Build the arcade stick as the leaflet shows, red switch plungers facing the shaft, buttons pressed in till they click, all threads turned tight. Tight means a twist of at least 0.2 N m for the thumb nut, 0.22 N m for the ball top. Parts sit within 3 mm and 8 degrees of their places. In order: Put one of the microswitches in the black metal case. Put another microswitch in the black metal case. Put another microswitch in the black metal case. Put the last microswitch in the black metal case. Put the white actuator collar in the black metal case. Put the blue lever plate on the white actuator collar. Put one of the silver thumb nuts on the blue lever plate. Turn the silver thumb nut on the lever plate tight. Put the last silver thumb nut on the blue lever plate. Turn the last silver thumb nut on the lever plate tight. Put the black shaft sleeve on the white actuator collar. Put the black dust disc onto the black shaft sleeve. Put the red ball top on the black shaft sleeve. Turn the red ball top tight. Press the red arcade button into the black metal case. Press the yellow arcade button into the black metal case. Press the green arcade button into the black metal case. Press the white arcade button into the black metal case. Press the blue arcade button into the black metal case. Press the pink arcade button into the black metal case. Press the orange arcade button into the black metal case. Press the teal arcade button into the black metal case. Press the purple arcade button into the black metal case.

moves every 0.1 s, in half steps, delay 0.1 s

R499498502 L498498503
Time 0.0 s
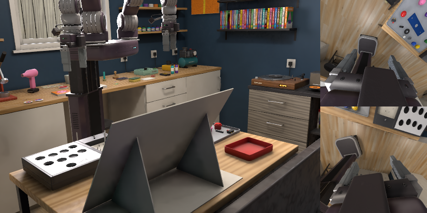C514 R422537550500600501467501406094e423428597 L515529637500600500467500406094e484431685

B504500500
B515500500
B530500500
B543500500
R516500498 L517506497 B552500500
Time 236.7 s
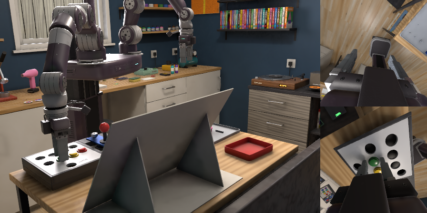C514 R427596474500600500444500583039e427491524 L536545656500600500463500407094e492437674

hold
hold
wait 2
R500498504
hold
hold
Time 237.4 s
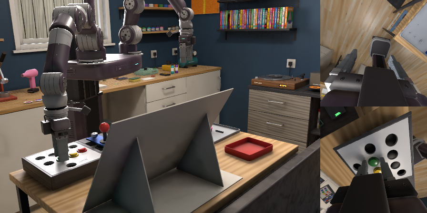C514 R427596474500600501444500583039e427491524 L536545656500600500463500407094e492437674

hold
R501474503
R504452505500500500503
R520442509
R541446517
R574460528
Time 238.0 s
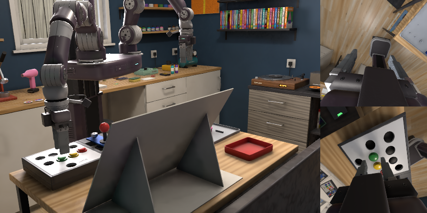C514 R429589474500600500444500583042e428485526 L536545656500600500463500407094e492437674

R601476534500500500503
R616492539
R620502541
R621510544
R621510544
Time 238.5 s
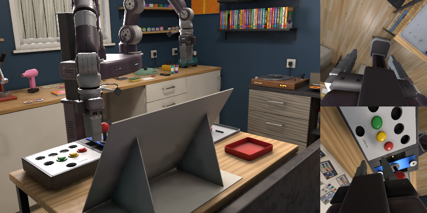C514 R454584483499600500444500583045e443478532 L536545656500600500463500407094e492437674

R623510543
R623508543499500497503
R622510545
R622510542
R619512543
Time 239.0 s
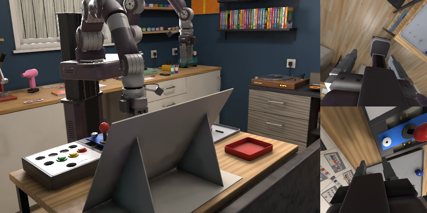C514 R486586493499600500444500583048e461481538 L536545656500600500463500407094e492437674

R615514541
R598524535
R577534527
R546542516
R520542509
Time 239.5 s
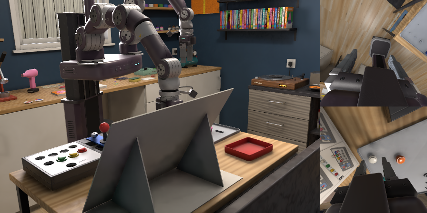C514 R513592502499600500444500583048e477491543 L536545656500600500463500407094e491437674

R504530505
R502516501
R499506502501500498500
hold
hold
